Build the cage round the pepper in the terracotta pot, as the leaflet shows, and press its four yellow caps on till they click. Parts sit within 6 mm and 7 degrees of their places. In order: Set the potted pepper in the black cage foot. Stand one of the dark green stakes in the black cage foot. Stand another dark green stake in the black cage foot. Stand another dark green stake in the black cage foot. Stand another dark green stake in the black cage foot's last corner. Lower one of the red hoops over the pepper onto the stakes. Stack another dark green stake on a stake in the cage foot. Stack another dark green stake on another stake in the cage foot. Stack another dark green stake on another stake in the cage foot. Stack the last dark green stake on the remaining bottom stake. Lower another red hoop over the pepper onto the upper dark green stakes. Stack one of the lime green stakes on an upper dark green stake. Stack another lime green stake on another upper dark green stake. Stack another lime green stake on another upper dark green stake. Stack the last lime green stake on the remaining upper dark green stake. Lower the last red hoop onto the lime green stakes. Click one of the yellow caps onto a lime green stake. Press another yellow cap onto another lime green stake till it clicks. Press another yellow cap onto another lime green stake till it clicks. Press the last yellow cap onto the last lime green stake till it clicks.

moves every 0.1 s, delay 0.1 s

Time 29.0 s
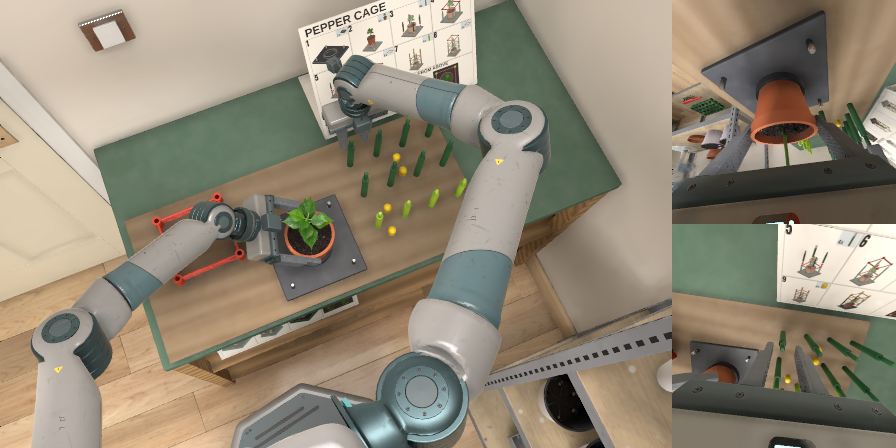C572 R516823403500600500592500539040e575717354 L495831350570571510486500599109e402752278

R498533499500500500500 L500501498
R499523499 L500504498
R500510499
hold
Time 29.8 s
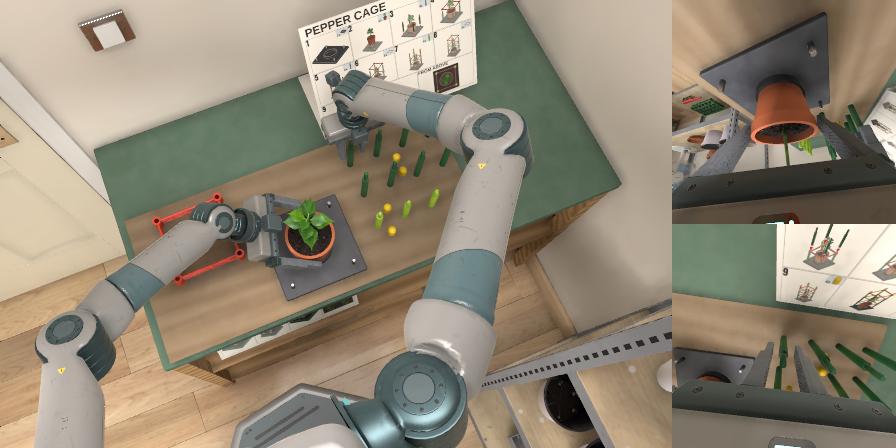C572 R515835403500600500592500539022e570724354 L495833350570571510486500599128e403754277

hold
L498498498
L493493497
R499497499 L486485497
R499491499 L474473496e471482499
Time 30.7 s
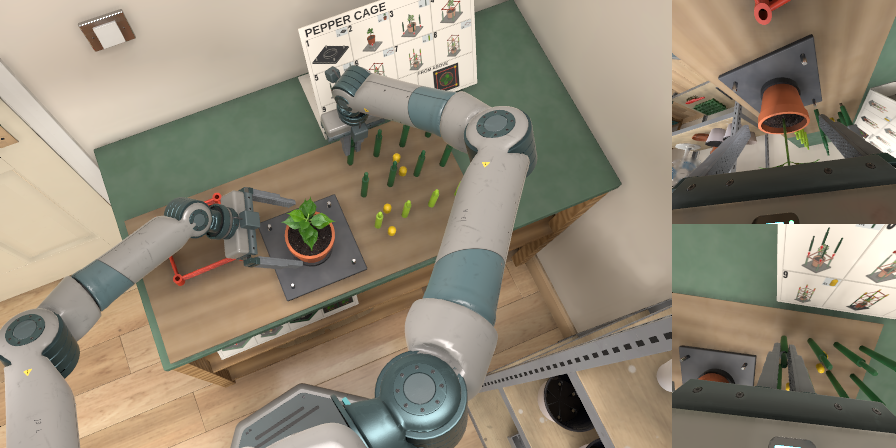C572 R515830403500600499592500539015e572722354 L483823349569571510486499599128e389746276

R474461474500496500500 L458495498505517510500
R464466466500494500500 L463500499506519511500
R459471462499493500500 L466502499506519512500
R456477459499492500500e480493509 L465503499506519512500
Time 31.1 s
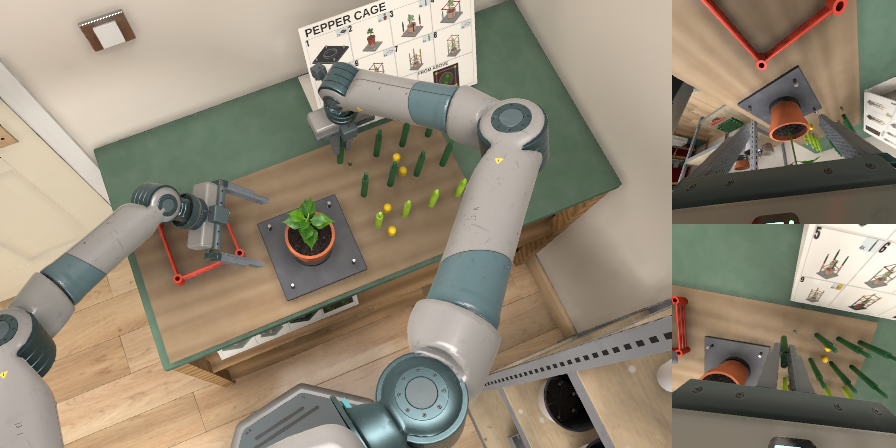C572 R507817396500600501590500543015e574716354 L466820349562578502506492600128e385740276

R455480458499492500500e476493510 L465504499506519512500
R454483457499492500500 L465503499506519512500
R454486456499492500500 L466503500507519512460
R453490456500491500500 L466504500507519512460e506487508
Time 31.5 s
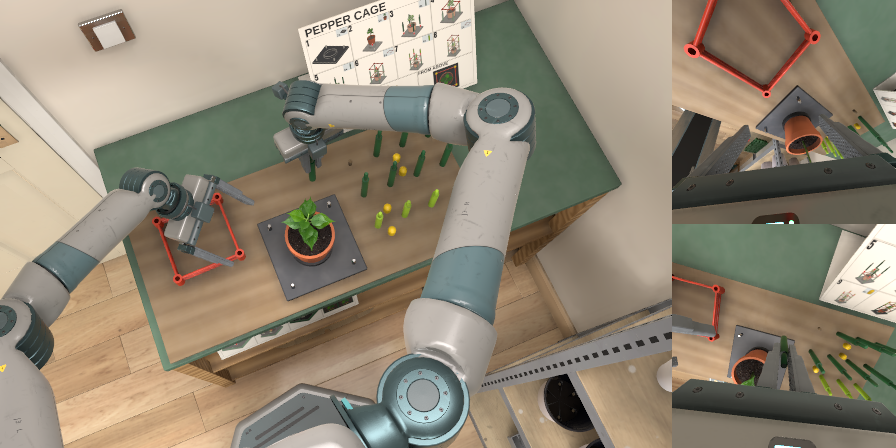C572 R491809382500600500586500552015e568713357 L454822349550587495531488594128e386735279

R454496457500492500500 L465505501507519512460e506487508
R457508460500493500500 L465505501506519512460
R463519464500495500500 L465505501506519512460
R475526475 L465505502506519512473
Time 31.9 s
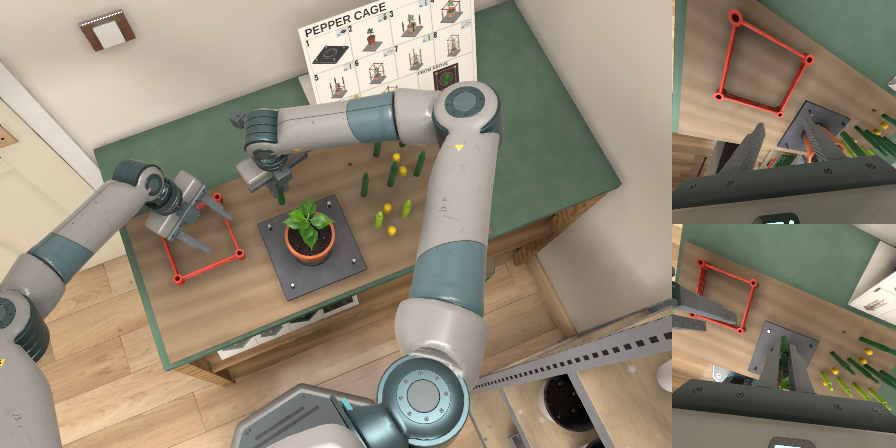C572 R475808367500600500580500560015e555714360 L442824349535593492555486583057e386731281

R486527486 L466506501506519512500
R495521495 L466505502507519512500
R499514497 L466506502507519512500
R500506499 L465507502507519512500
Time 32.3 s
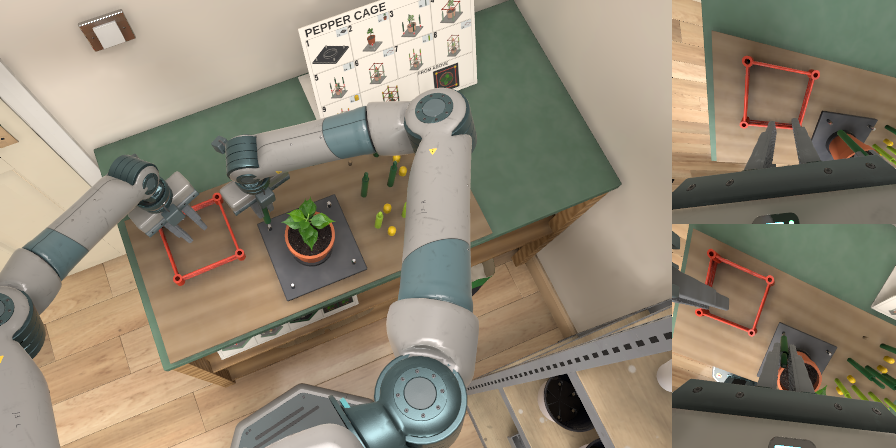C572 R468818360500600500579500562015e548720360 L429826350519598493574490566030e386728281

R500503498 L463509502506518511500
L457514503505515510500e498502498
R500501498 L454520504504512508500e499508496
L465523503503507505500e503513497
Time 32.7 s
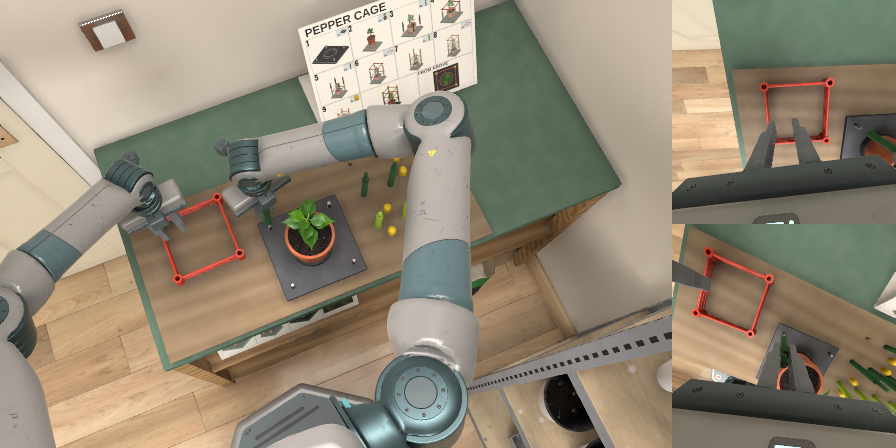C572 R468820360500600500579500562015e548722360 L416830352504600498588497547030e384727281

L481522500
L494514499
hold
hold
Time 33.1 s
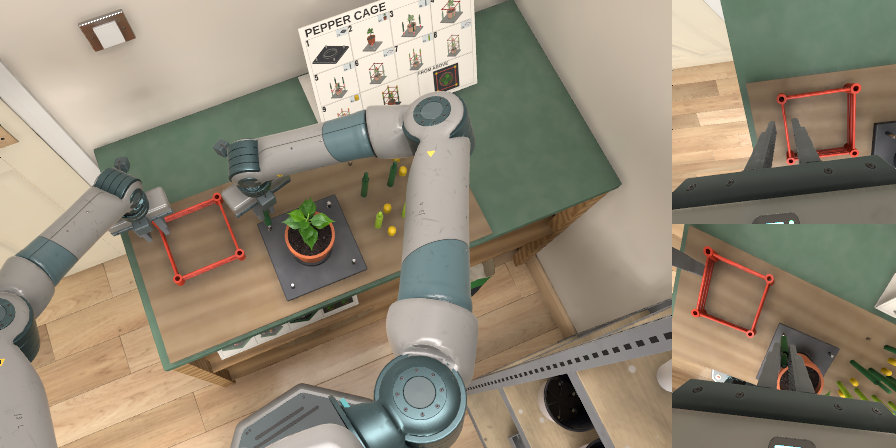C572 R468820360500600500579500562015e548722360 L406838353500600500591500542030e384731280

hold
hold
L499499498
hold
hold
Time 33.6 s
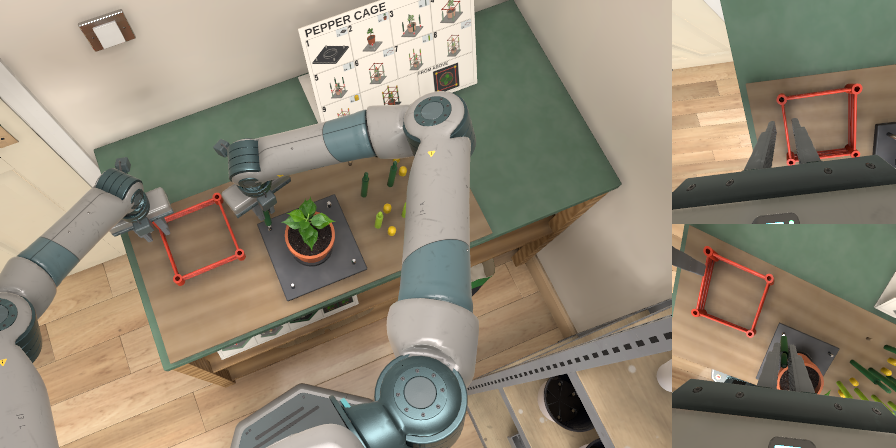C572 R468820360500600500579500562015e548722360 L406838353500600500591500542030e384731280

L500500498
hold
hold
hold
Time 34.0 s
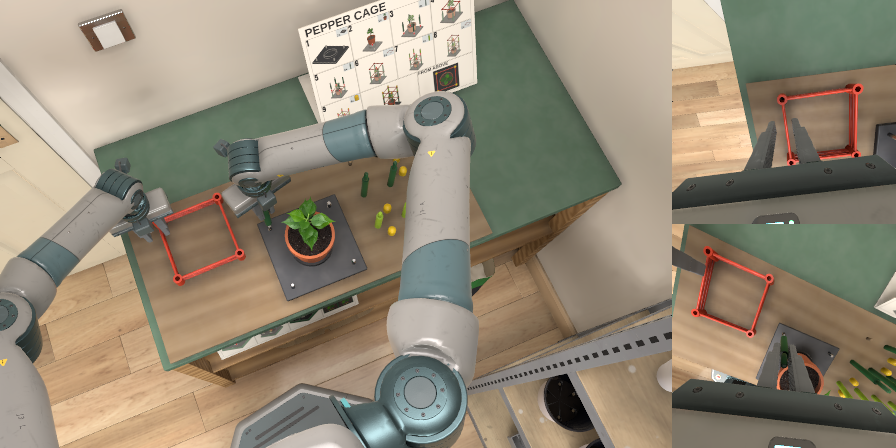C572 R468820360500600500579500562015e548722360 L406839353500600500591500542030e385731280

R500504499
R499510498
R499516498
R499517499
R500515499
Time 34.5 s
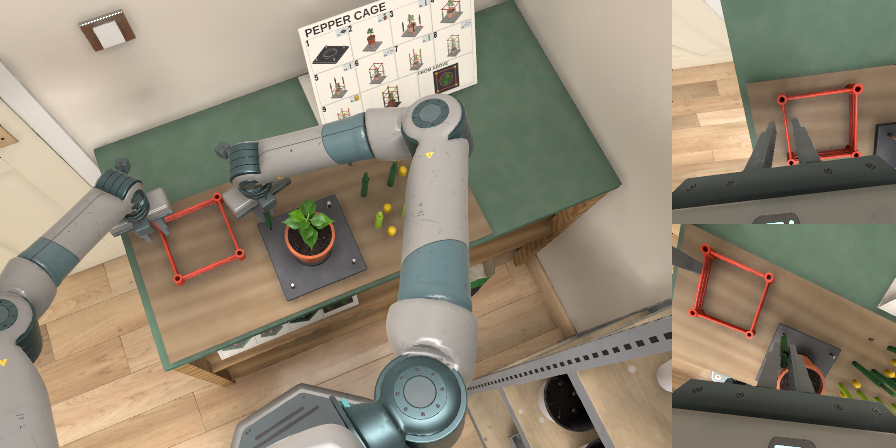C572 R468823360500600500579500562015e547724360 L406839353500600500591500542030e385731280

R500511498
R500506498
hold
hold
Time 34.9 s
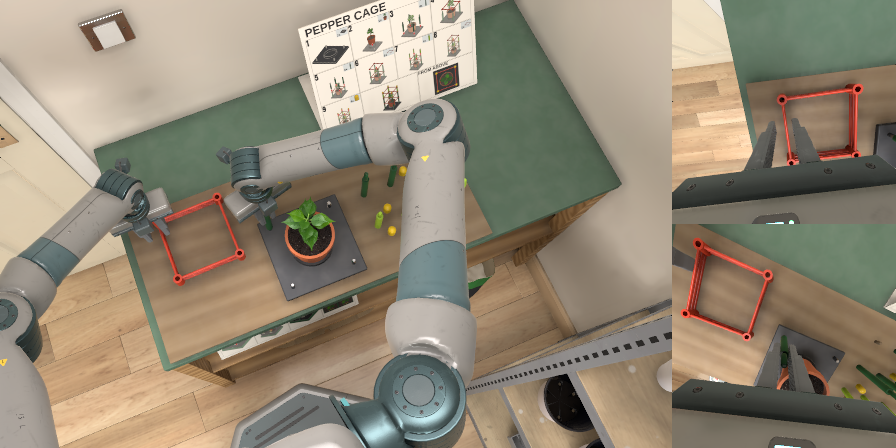C572 R468828360500600500579500562015e546726359 L406839353500600500591500542030e385731280

hold
R500502499
R500506499
R500509499
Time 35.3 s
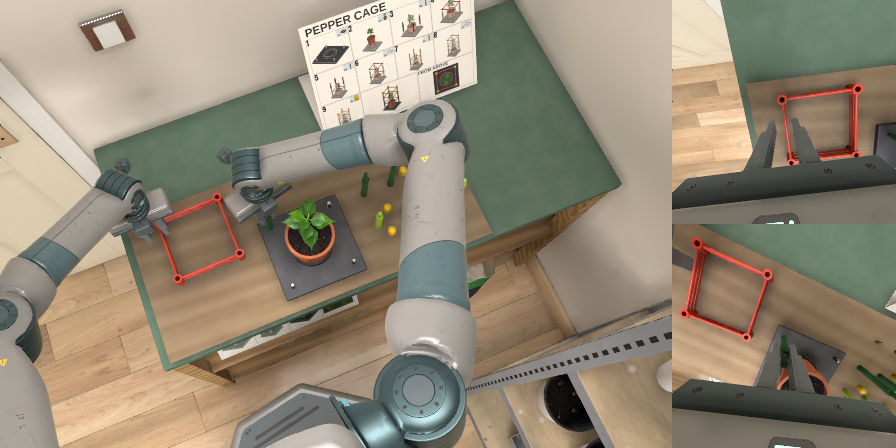C572 R468829360500600500579500562015e546727359 L406839353500600500591500542030e385731280

R500509498500500500523
R500506498
hold
hold
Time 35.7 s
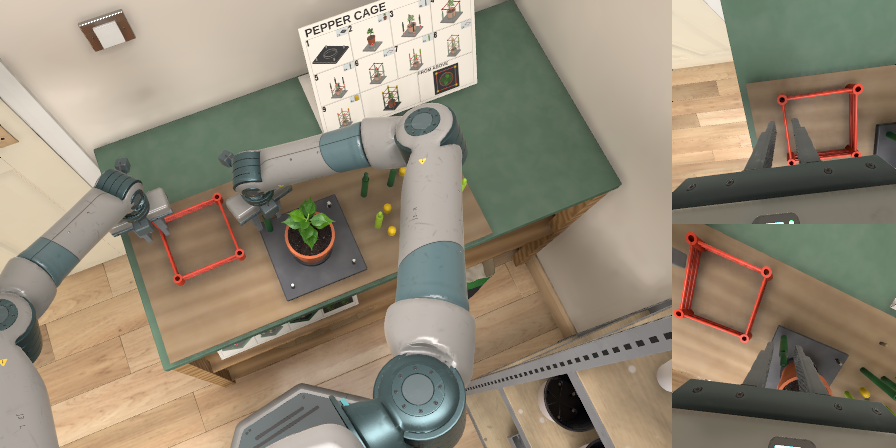C572 R468832360500600500579500562038e545729359 L406839353500600500591500542030e385731280

R499497499
R499490499
R500480499
R502463501500500500503e504478505
R505450503500501500500
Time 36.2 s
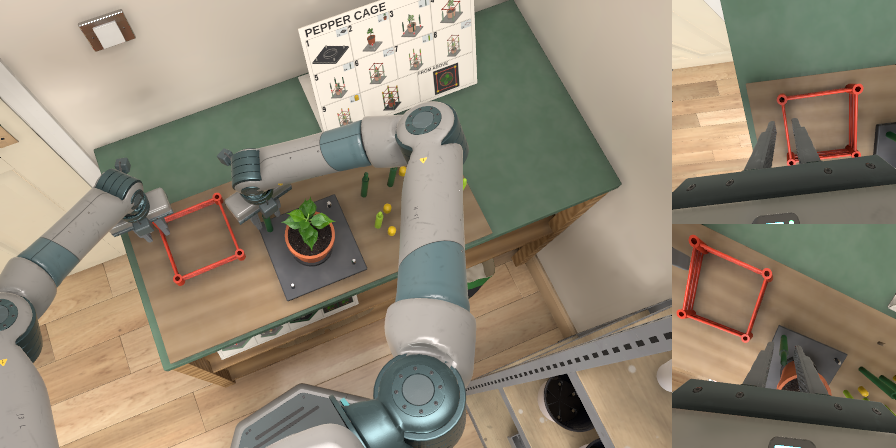C572 R468830360500600500579500562038e546727359 L406839353500600500591500542030e385731280

R513443510500503500500
R522445517500505500500
R534454526500506499500
R542465531499507499500
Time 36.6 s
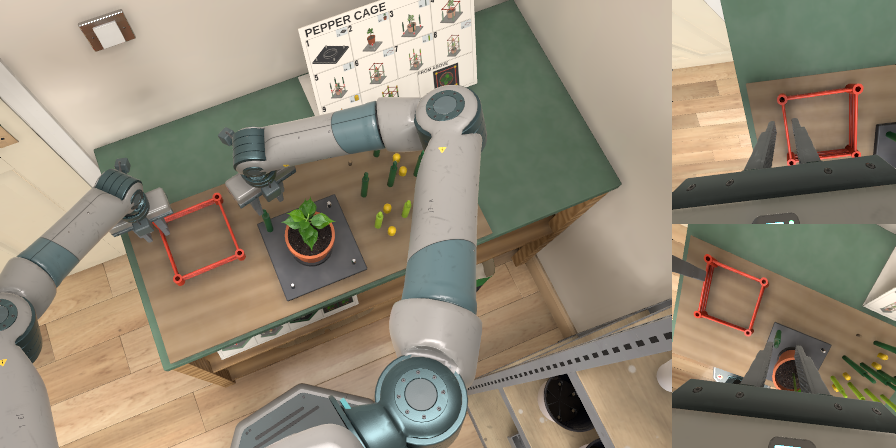C572 R472811364500600500580500559041e553716360 L406839353500600500591500542030e385731280

R549478533499508499500
R554488533500508500500
R557497530500508500500
R559505526500508500500e538497485
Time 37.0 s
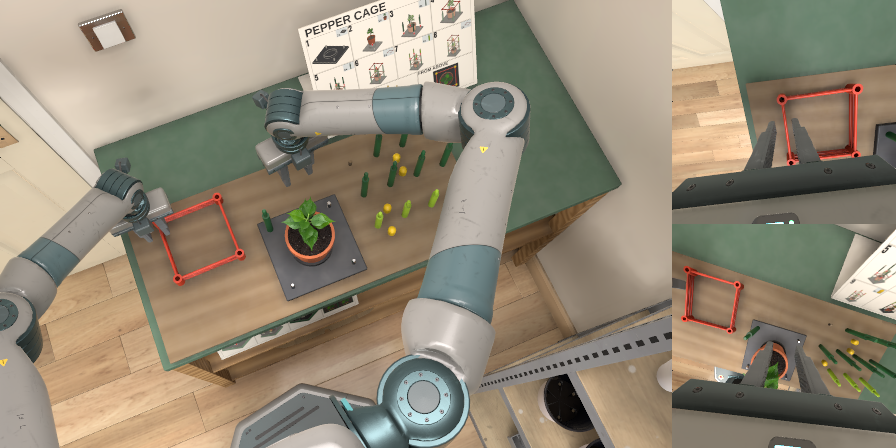C572 R489802376500600500586500552041e568710357 L406839353500600500591500542030e385731280

R560513520500508500500e536499484
R559520513501508499500
R555527504501506499500
R548533496500504499500
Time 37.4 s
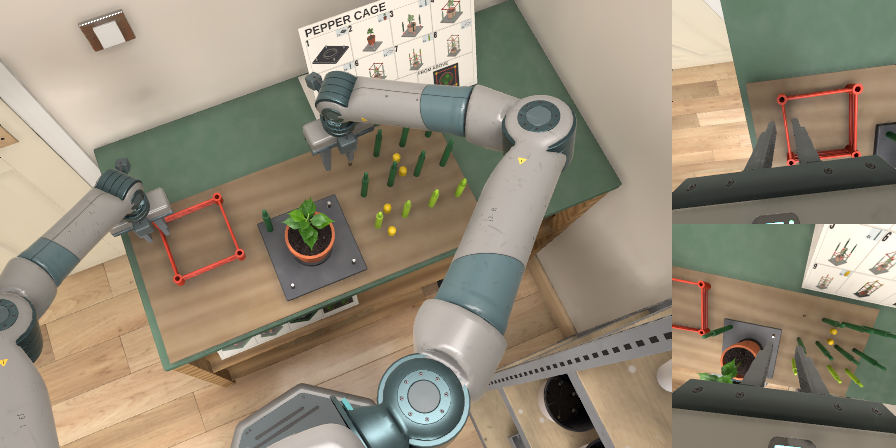C572 R510806385500600499590501543041e583710351 L406839353500600500591500542030e384731279

R532531494500502500500
R515526495
R504515497
hold
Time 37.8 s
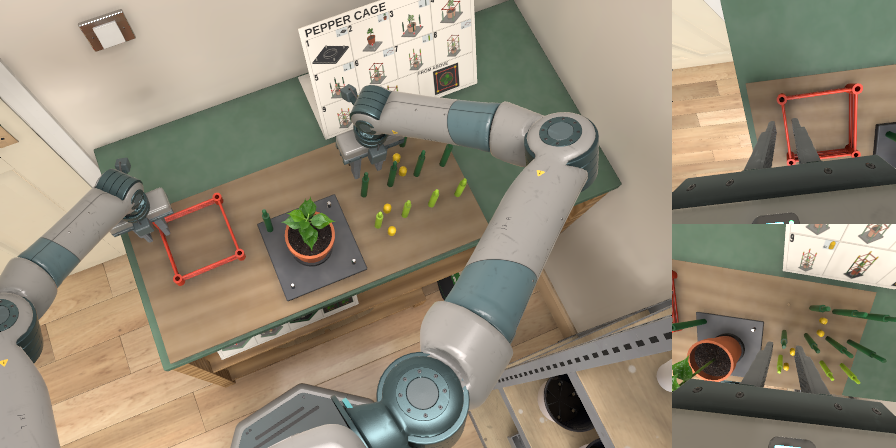C572 R523816384500600499592500539041e591713347 L406839353500600500591500542030e384731279

hold
L500498498
hold
hold
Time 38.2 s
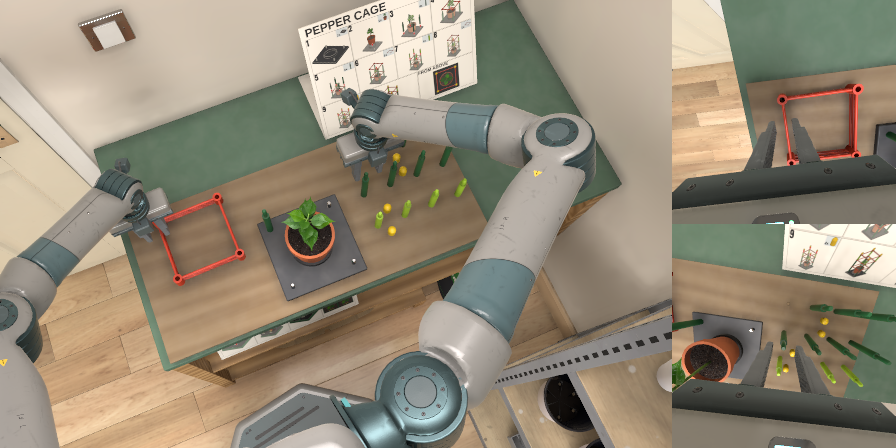C572 R523819384500600499592500539041e590713347 L406839353500600500591500542030e384731279

R499499499
R499504499
R499512499
R500524498
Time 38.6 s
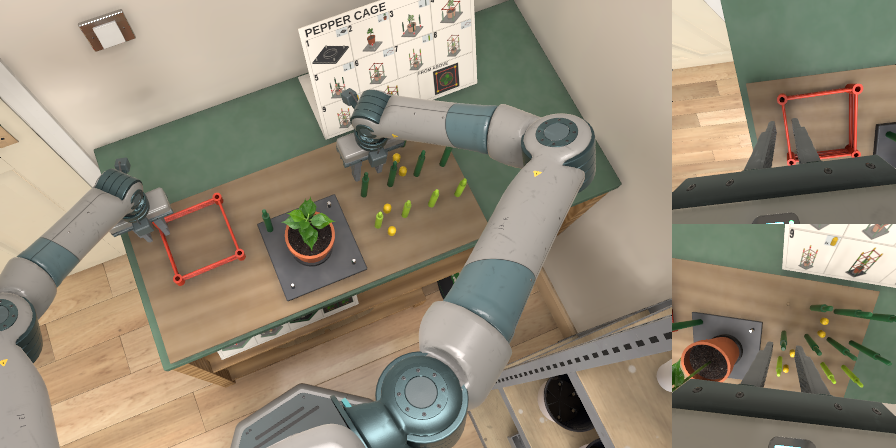C572 R523820384500600499592500539041e590714347 L406839353500600500591500542030e384731280

R500534498
R500536498
R499529499
R500517499
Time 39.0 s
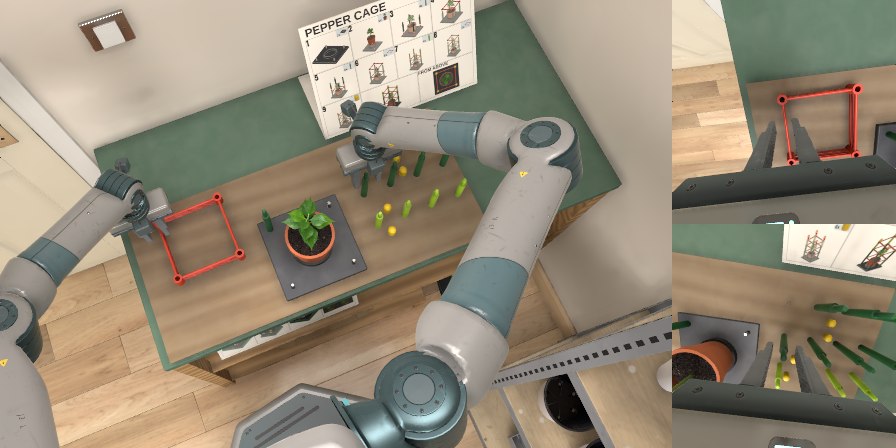C572 R523832384500600499592500539041e587719348 L406839353500600500591500542030e384731279

hold
R500500498501500500500
hold
R500499499501500500460
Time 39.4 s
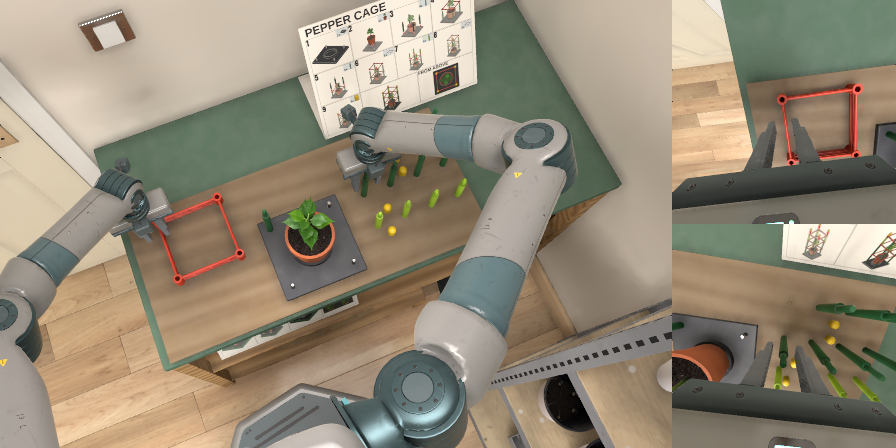C572 R523835384500600500592500539041e585721348 L406839353500600500591500542030e384731279

hold
R499499499
hold
R499494499
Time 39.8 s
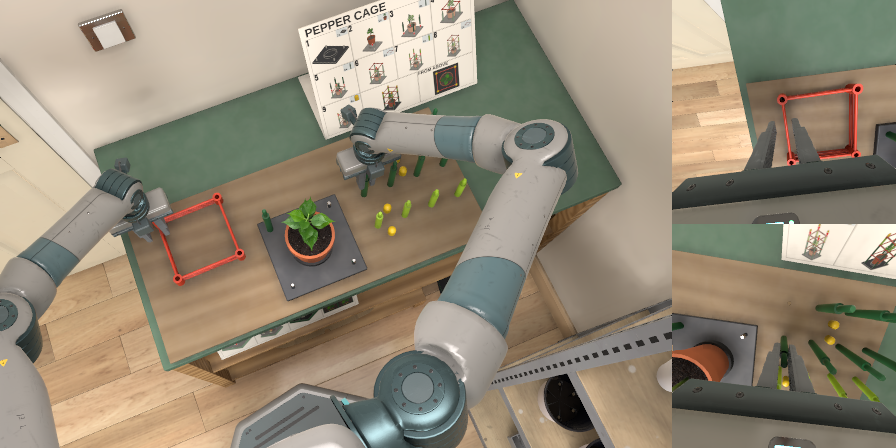C572 R523835384500600500592500539015e586721348 L406839353500600500591500542030e384731280

R500487499
R500476498e504489500
R500467495e507484499
R500460486500501500500
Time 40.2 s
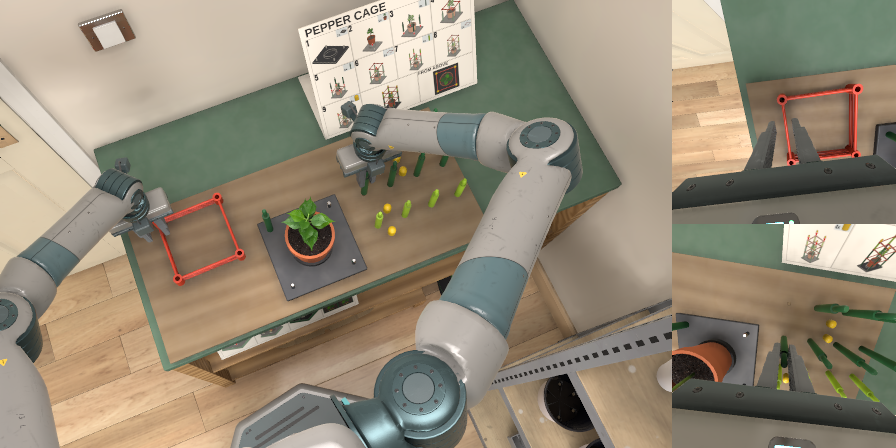C572 R523832384500600500592500539015e587719348 L406839353500600500591500542030e384731280

R499456473500503500500
R498455460499507500500
R496457452499512500500
R494460448499516500500
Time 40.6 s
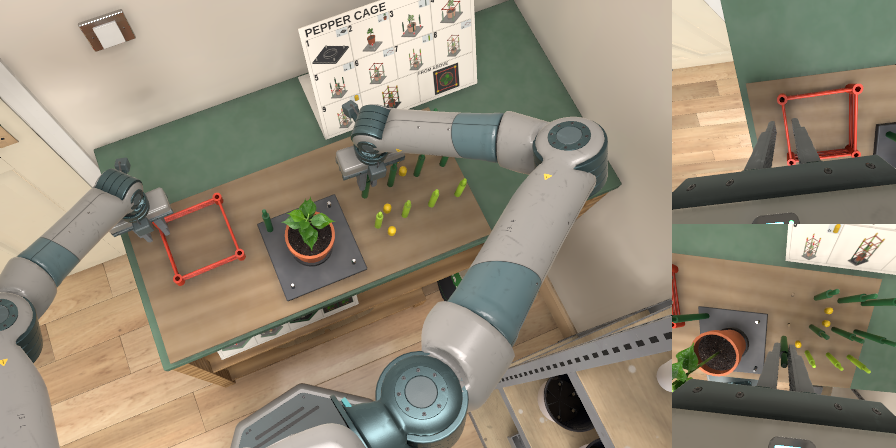C572 R523817376500600501593500536015e594712345 L406839353500600500591500542030e384731279

R491464446499518500500
R487467445499519500500
R483470443499519500500
R478475443499519499500
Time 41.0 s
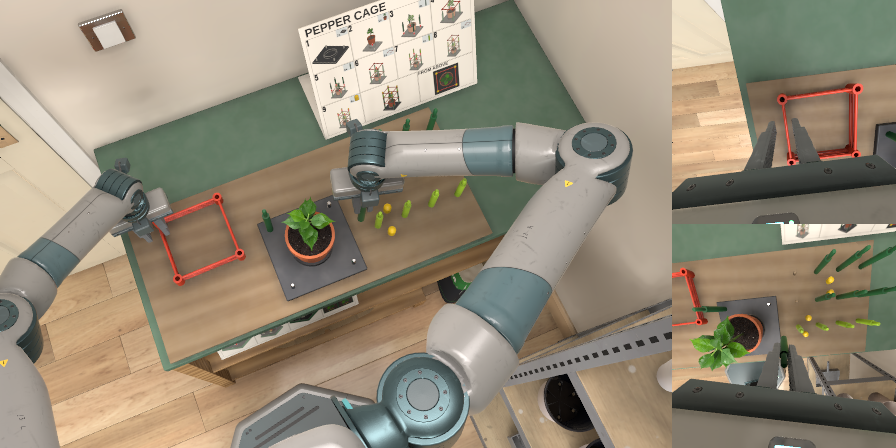C572 R520802355499600501599500513015e600709341 L406839353500600500591500542030e385731280

R472481444499519500500e478501516
R465490446499520500500
R459500451499520500500
R453511459499519500500
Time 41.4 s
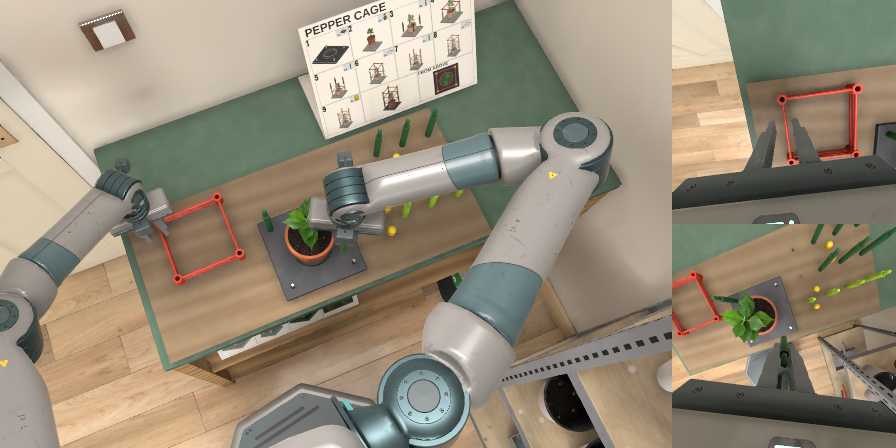C572 R510796336500600501599500488015e594709345 L406839352500600500591500542030e385731280

R450522469499518500500
R450531479499516500500e439530522
R452538489500512501500e443530515
R461539495500507501500
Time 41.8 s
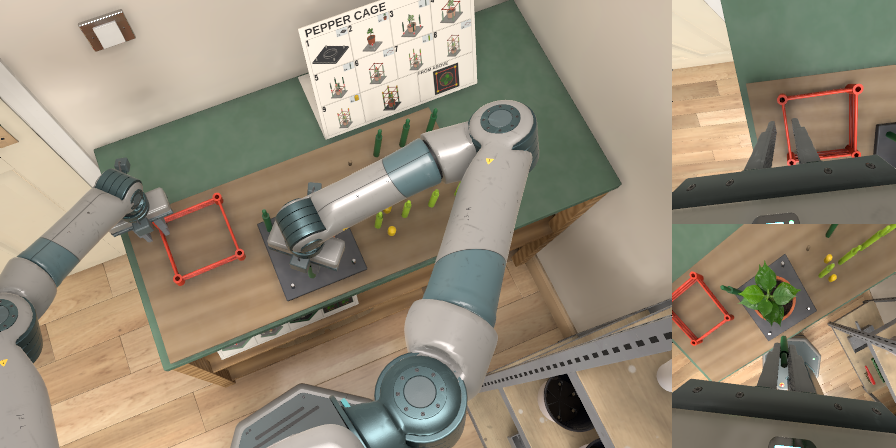C572 R492805326501600500594499467015e572719355 L406839353500600500591500542030e385731280

R474536499
R486528500
R494519500
R498511499
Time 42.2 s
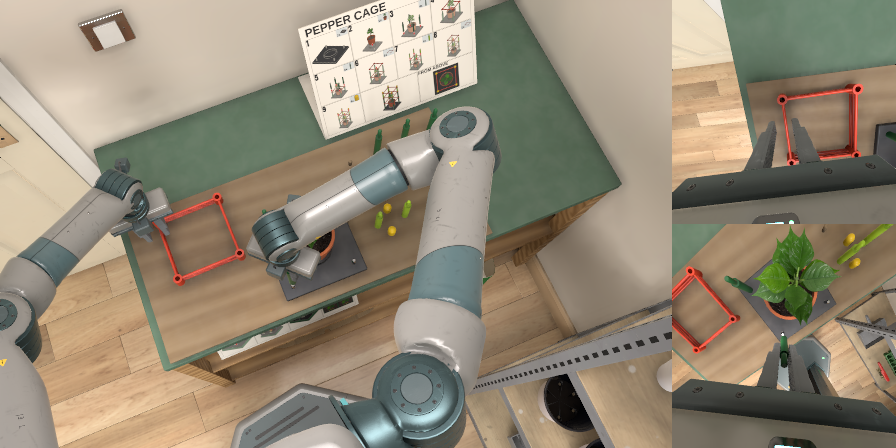C572 R483817326501600499593499463015e559727357 L406839353500600500591500542030e385731280

R499505499
R499502499
R500501499
hold
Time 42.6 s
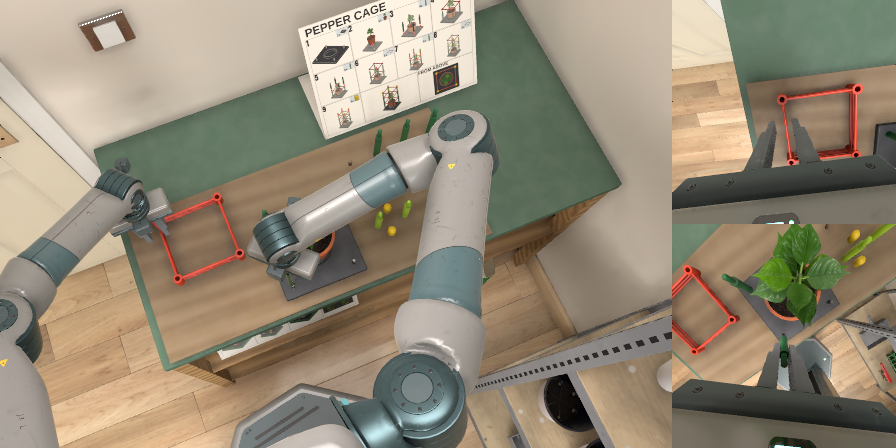C572 R483820326500600500593500463015e558729356 L406839353500600500591500542030e385731280

hold
R500499498
hold
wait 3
R499505499
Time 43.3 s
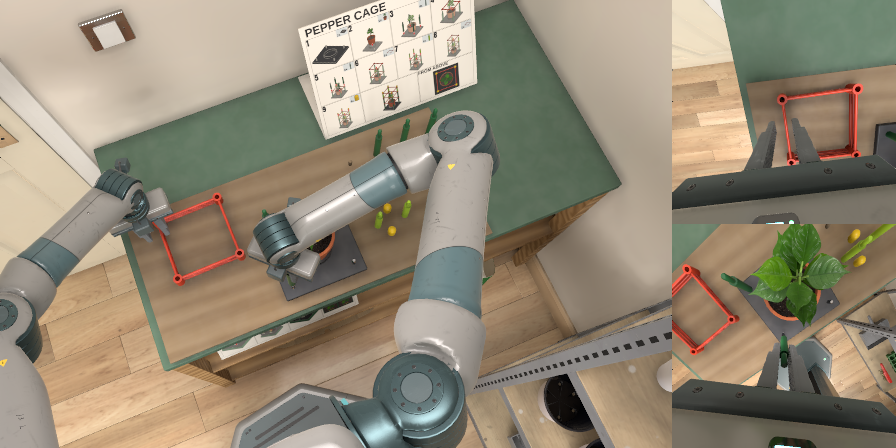C572 R483820326500600500593500463015e558730356 L406839353500600500591500542030e385731280

R499511499
R499516499
R499517499
R500515499
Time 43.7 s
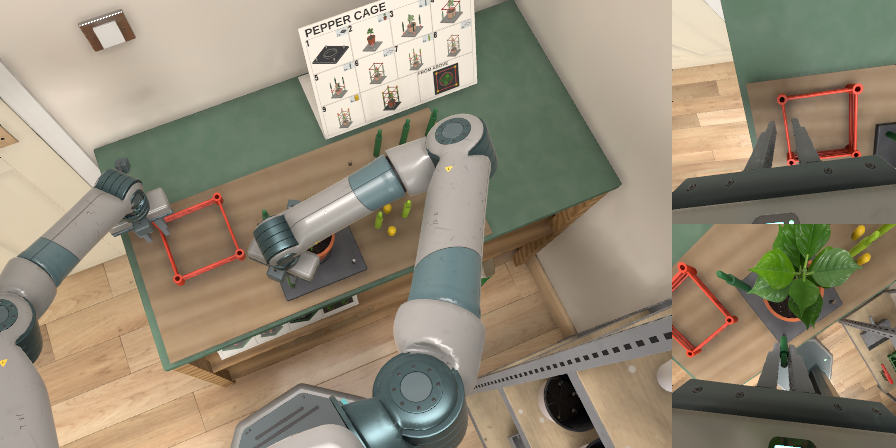C572 R483824326500600500593500463015e558732356 L406839353500600500591500542030e385731280

R500512499
R500506499
hold
hold
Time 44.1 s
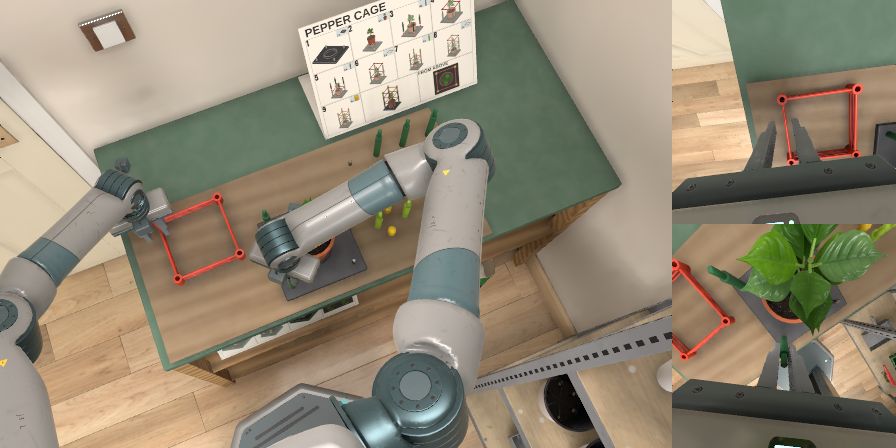C572 R483828326500600500593500463015e558734355 L406839353500600500591500542030e385731280

hold
R500503499
R500507499
R500509499
R500509498501500500523
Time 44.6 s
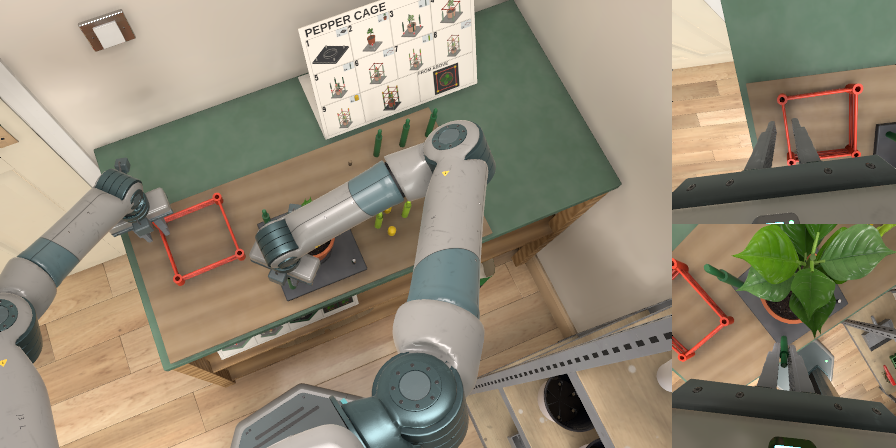C572 R483830326500600500593500463015e557735355 L406839353500600500591500542030e385731280

hold
R499502498
R499500499
R499498499
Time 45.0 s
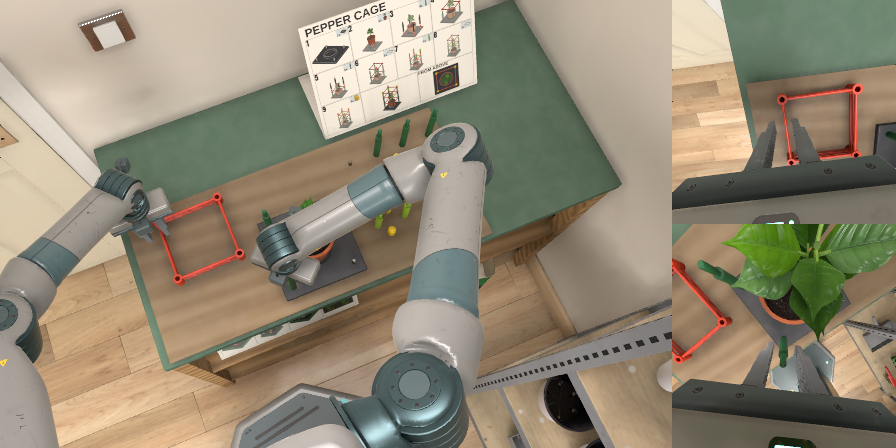C572 R483832326500600500593500463038e557736354 L406839353500600500591500542030e385731280

R500490499
R500479499
R500462499500500500503e503478507
R500447500e504470509
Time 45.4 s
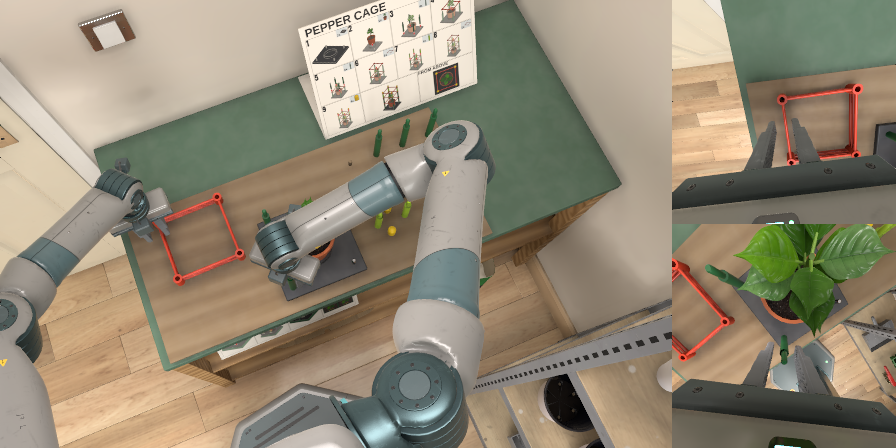C572 R483828326500600500593500463038e558735355 L406839353500600500591500542030e385731280

R502437502e507464509
R504434505e509463507
R508434511e515459505
R512438519
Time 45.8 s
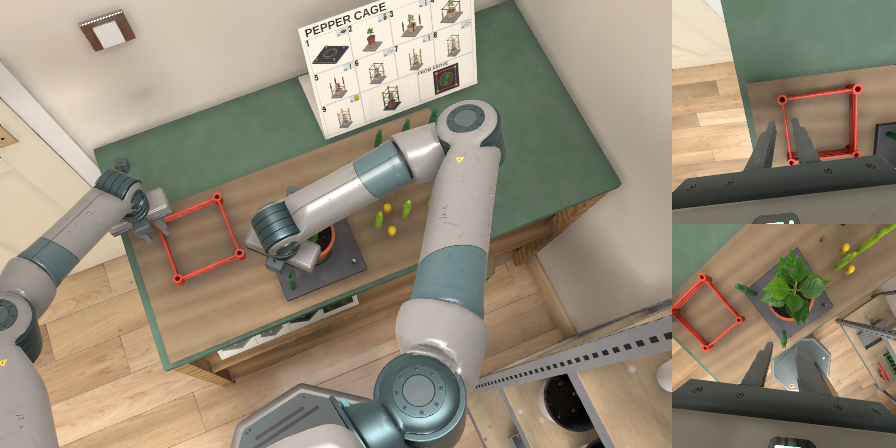C572 R483806328500600500593501463041e560723357 L406839353500600500591500542030e385731280

R519448531
R525460541
R530477550
R533490554
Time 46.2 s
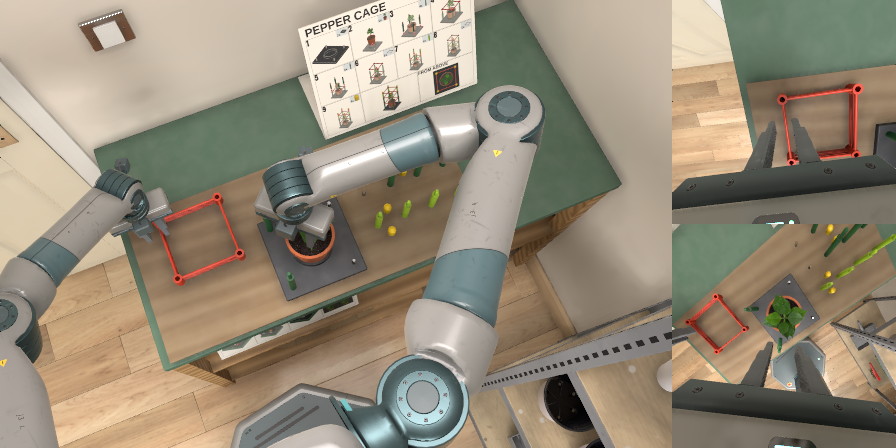C572 R490788340500600500593500463041e571710356 L406839353500600500591500542030e385731280

R534502556
R533509556
R533515556e521499489
R533518555e514500492
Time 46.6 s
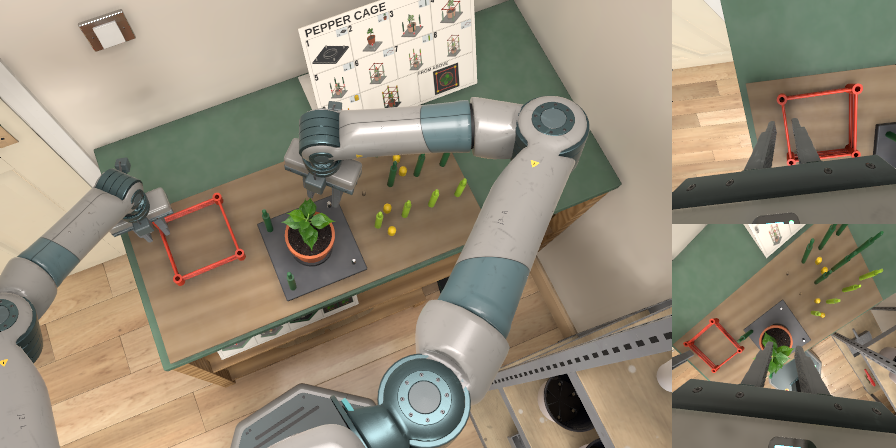C572 R502790360500600499593500463041e584708351 L406839353500600500591500542030e385731280

R533521554
R532523554
R532525553
R532526553
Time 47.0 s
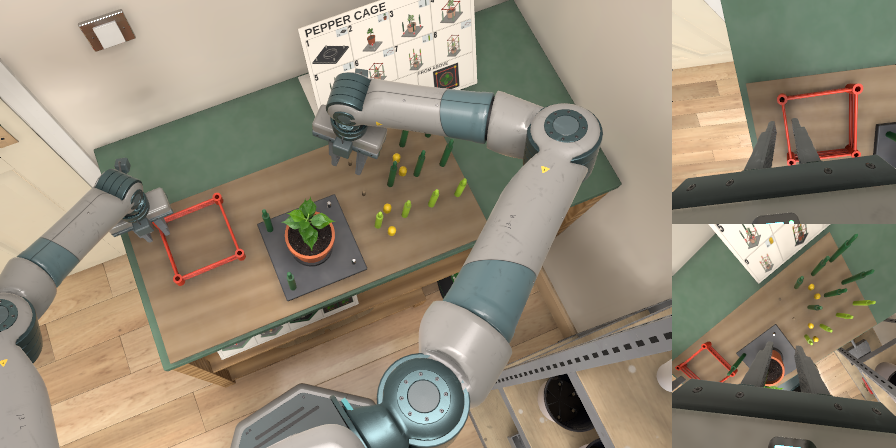C572 R512796378500600499593500463041e589708348 L406839353500600500591500542030e384731279

R531527552
R530529551
R528531548
R525532542
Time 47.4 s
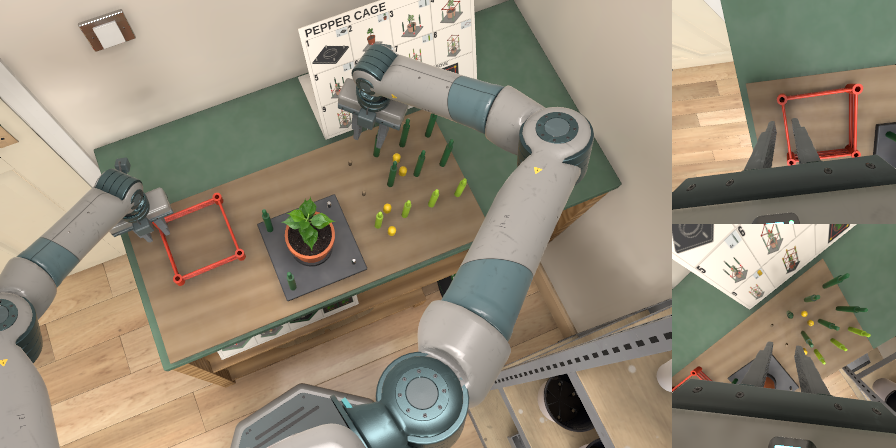C572 R525808400500600499593500463041e588712348 L406839353500600500591500542030e384731279

R517530528e481513508
R509524515
R502515504
hold
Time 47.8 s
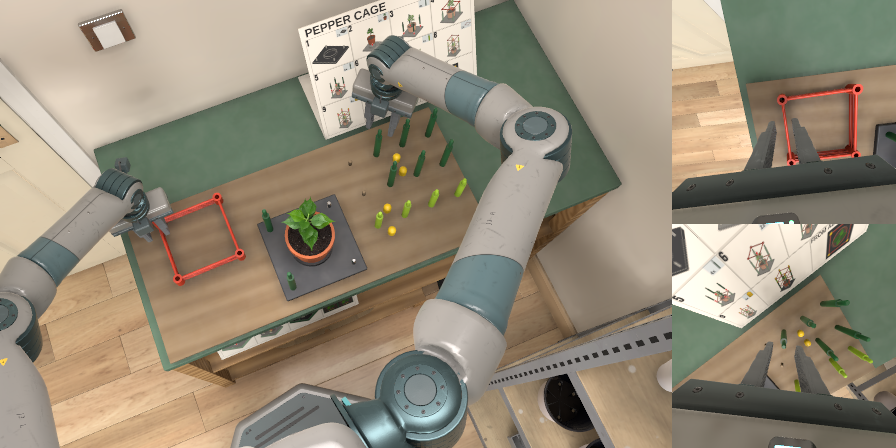C572 R531818410500600499593500463041e583716351 L406839353500600500591500542030e384731279

hold
hold
hold
hold
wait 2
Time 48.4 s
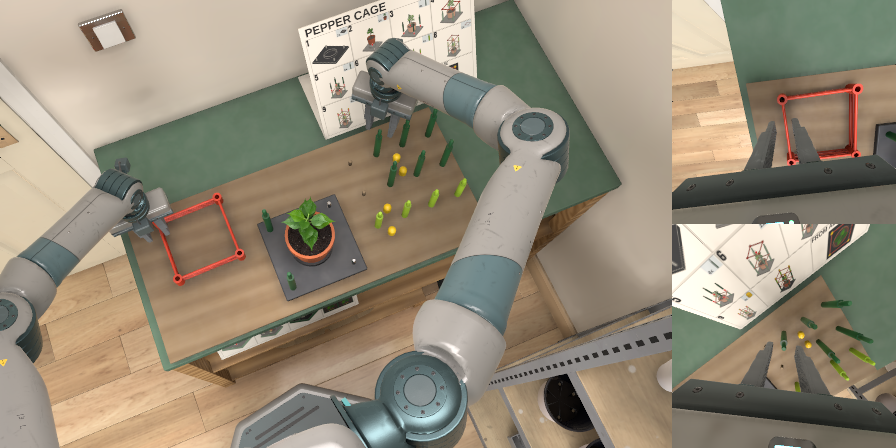C572 R531819410500600500593500463041e582717351 L406839353500600500591500542030e384731279

R499498498
hold
hold
R500498498
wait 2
R500507498
R500517498
R500531498
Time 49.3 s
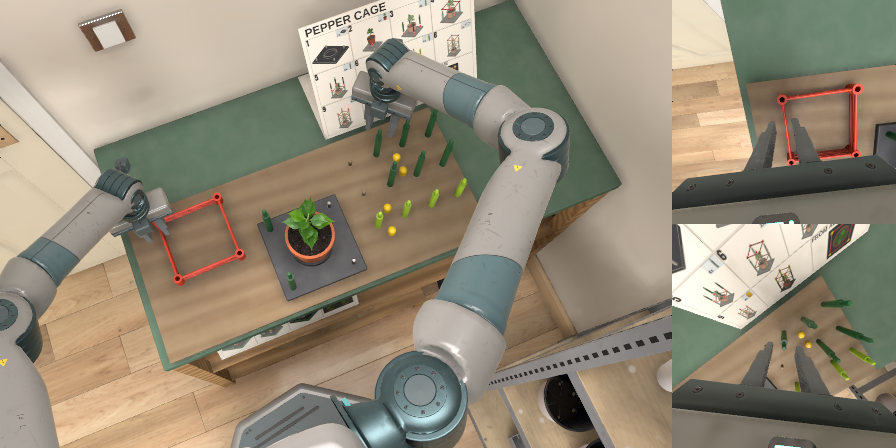C572 R531820410500600500593500463041e582717351 L406839353500600500591500542030e384731279

R500537499
R500533499
R499523499
R500511498
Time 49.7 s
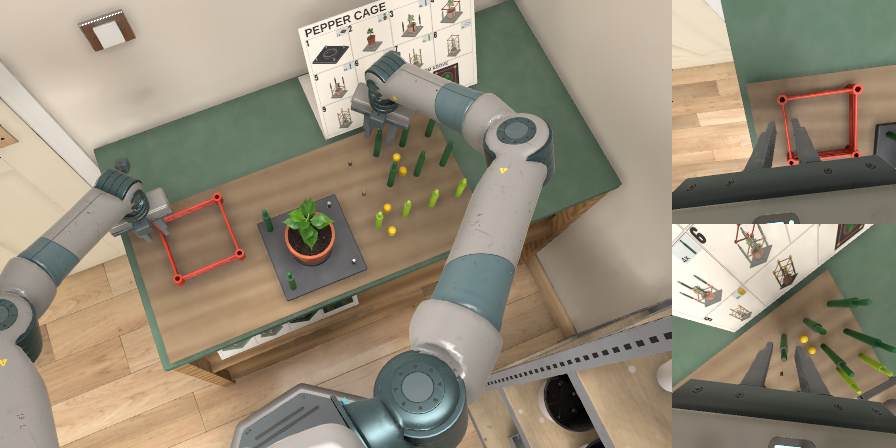C572 R531832410500600500593500463041e578723351 L406839353500600500591500542030e384731279

hold
hold
R500498498500501500460
R500499499
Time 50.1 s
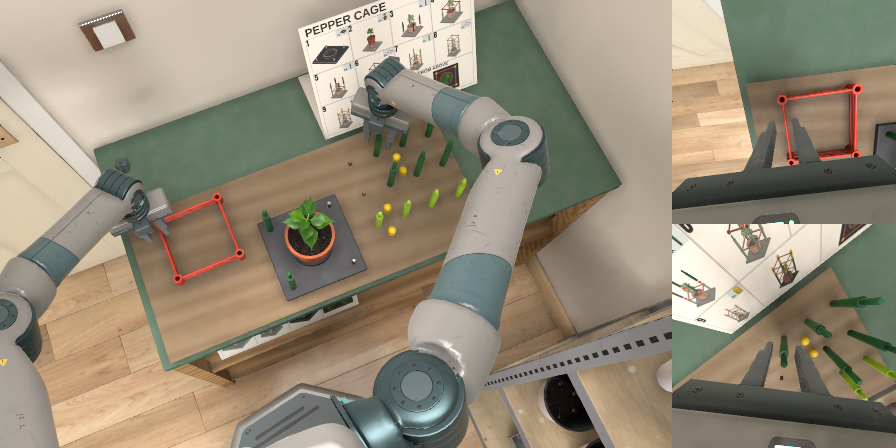C572 R531835410500600500593500463041e577725351 L406839353500600500591500542030e384731279

hold
hold
R500498498
R500491498
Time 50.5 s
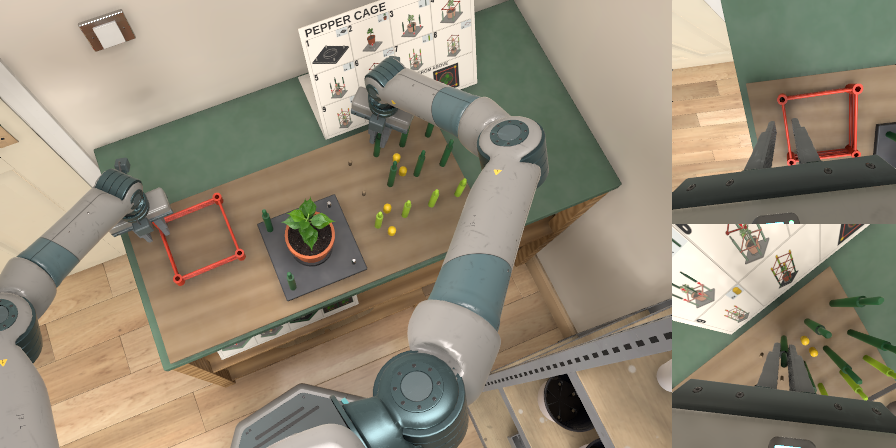C572 R531835410500600500593500463015e577725351 L406839353500600500591500542030e384731279

R499483498
R498471498
R496463494
R487460483
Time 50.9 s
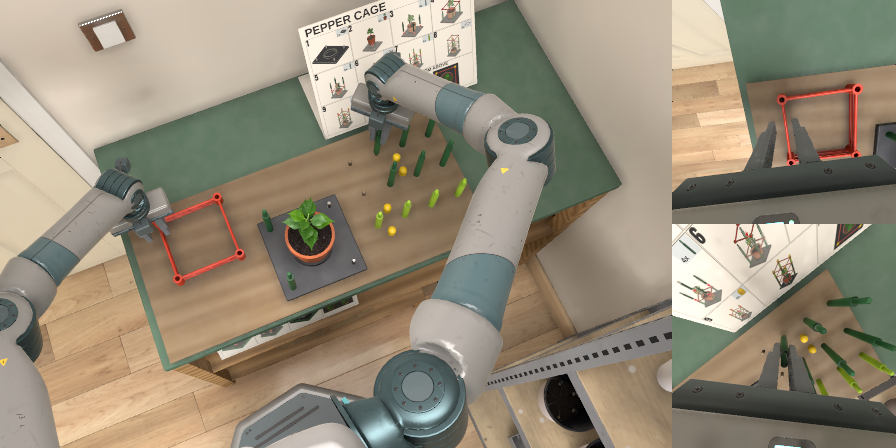C572 R530829410500600500593500463015e579722351 L406839353500600500591500542030e384731279

R476464470
R467471459
R463477454e500490502
R462484452
